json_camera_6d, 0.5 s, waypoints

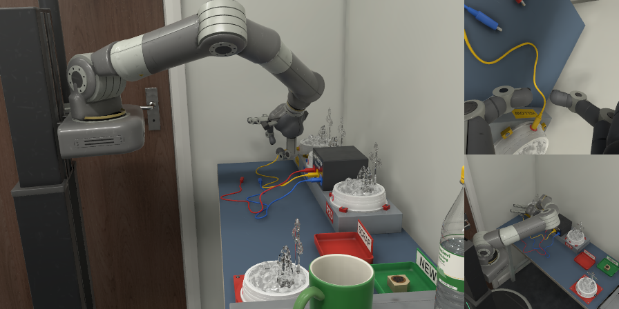R 140 -23 1524, -24 62 74, -45 -75 48, 23, tips 0 -25 157, 30 122 159, 0 22 160, -30 123 159. Camera 1303, -4 -96 -28
{"arm": {"position": [0.140, -0.023, 1.524], "rotation": [-0.861, 0.216, -0.461, -0.448, -0.752, 0.483], "gripper": 0.023, "thumb": [0.000, -0.025, 0.157], "index": [0.030, 0.122, 0.159], "middle": [0.000, 0.022, 0.160], "ring": [-0.030, 0.123, 0.159]}}

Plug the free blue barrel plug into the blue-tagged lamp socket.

{"arm": {"position": [0.113, 0.003, 1.489], "rotation": [-0.490, 0.325, -0.809, -0.832, -0.451, 0.323], "gripper": 0.023, "thumb": [0.000, -0.025, 0.157], "index": [0.030, 0.126, 0.156], "middle": [0.000, 0.022, 0.160], "ring": [-0.030, 0.126, 0.157]}}
